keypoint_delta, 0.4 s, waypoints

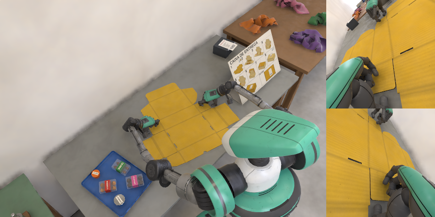R 179 1379 1096, -13 99 8, -99 -13 -5, 29, tips 15 16 107, 16 78 108, 6 44 74, -10 40 66, -21 39 59. L -162 1378 932, 9 99 10, -72 14 -68, 29, tips 16 -16 107, 16 -78 108, 6 -44 74, -10 -40 66, -22 -39 60. Base. Camera 1378, -6 78 62, 100 7 0

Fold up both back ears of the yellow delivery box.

R487502505503501491495499483t501499500i500500500m500500500r500500500l500500500 L511502506499501498505499504t500501501i499500500m500500500r500500500l500500500
